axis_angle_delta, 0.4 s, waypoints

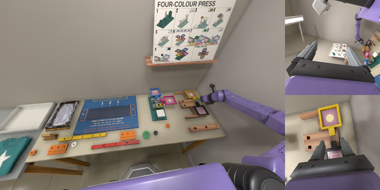R 542 -560 913, 52 -1 -85, -3 -100 0, 50. L 215 253 1434, 14 -97 20, 0 -20 -98, 94. Base. Head -8 49. Camera 127 -11 1538, 65 -10 -75, -15 -99 0

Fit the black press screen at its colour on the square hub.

right position: 0.1 0.0 -1.2; rotation: 0.11 0.99 -0.01 0.5; gripper: 3.7
left position: 0.0 0.0 0.0
base: 0.0 0.0 0.0
